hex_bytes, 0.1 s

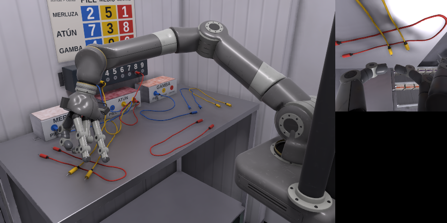R -294 403 673, -24 89 -39, 75 -9 -66, 16, tips 0 -21 158, 30 125 157, 0 18 160, -30 125 157. Base. Camera 475, -1 39 92, 100 2 0

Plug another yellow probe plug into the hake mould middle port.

8227FD84A800800800E4E800800800800800800800800800800800800800800800
